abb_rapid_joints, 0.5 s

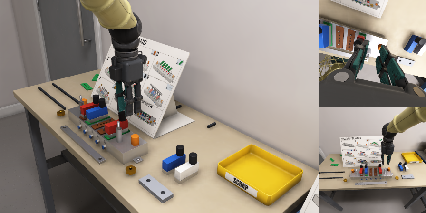R joints 144 31 25 112 -51 -53 33, 685 -232 149, 0 0 -100, 15 -99 0, 28. Torso joints 605. Camera 322 -997 570, 47 76 -45, 85 -52 0
MoveAbsJ [143.6,30.7,25.1,112.2,-51.4,-53.1,33.3], vmax, fine, tool0;
g_MoveTo 28.5;
Set_torso [604.9];

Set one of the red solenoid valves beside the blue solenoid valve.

MoveAbsJ [143.4,21.9,31.7,115.7,-47.4,-50.1,42.8], vmax, fine, tool0;
Set_torso [606.3];
